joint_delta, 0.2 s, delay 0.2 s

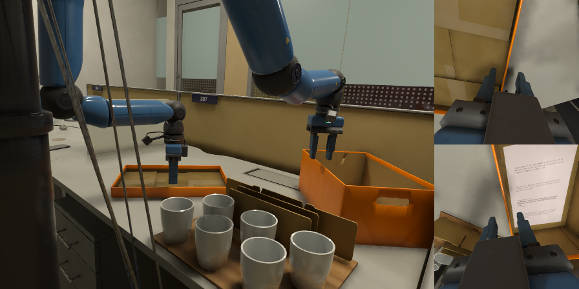R joints -1 35 61 0 -95 -40, 637 -207 188, 0 0 -100, 65 -76 0, 40. L joints -9 -11 101 0 -90 -30, 359 172 71, 0 0 -100, -63 -77 0, 40. Torso joints 781. Base. Camera -203 -524 387, 73 65 -21, 68 -74 5

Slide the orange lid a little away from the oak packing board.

L499514409500578501500 B500500500
